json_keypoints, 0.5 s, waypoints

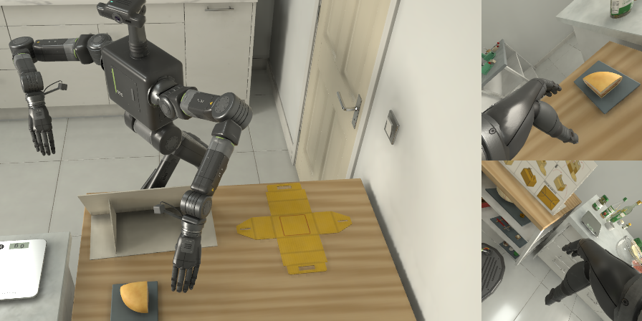R 360 -99 121, 0 0 -100, 42 91 0, 96, tips 15 -12 123, 21 106 124, 4 106 125, -13 107 122, -28 104 102. L 385 662 126, 3 -15 -99, -76 -64 7, 96, tips 15 11 123, 21 -105 124, 4 -106 125, -13 -106 121, -28 -104 102. Base. Camera 959 1409 1466, -54 -49 -69, -71 71 5
{"right": {"points": [360.4, -98.8, 241.3, 335.6, -151.8, 121.5, 384.8, -46.7, 121.1], "thumb": [15.0, -12.1, 123.1], "index": [21.1, 105.7, 124.2], "middle": [4.0, 106.3, 125.3], "ring": [-12.5, 106.7, 121.6], "little": [-28.2, 104.4, 102.2]}, "left": {"points": [381.5, 680.1, 244.3, 341.1, 625.0, 129.9, 429.4, 699.8, 121.6], "thumb": [15.5, 11.0, 123.1], "index": [20.8, -104.6, 124.2], "middle": [3.9, -105.6, 125.4], "ring": [-12.6, -105.9, 121.4], "little": [-28.1, -103.8, 102.4]}, "base": [0.0, 0.0, 0.000]}

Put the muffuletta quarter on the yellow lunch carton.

{"right": {"points": [362.0, -99.2, 240.8, 337.1, -152.0, 121.0, 386.2, -47.0, 120.6], "thumb": [14.9, -12.0, 123.1], "ring": [-12.6, 106.7, 121.6]}, "left": {"points": [502.5, 619.5, 221.5, 463.5, 563.5, 107.0, 549.8, 640.6, 98.7], "thumb": [15.5, 11.1, 123.1], "index": [20.8, -104.7, 124.2], "middle": [3.9, -105.4, 125.5], "little": [-27.9, -103.6, 102.7]}, "base": [0.1, 0.0, 0.000]}
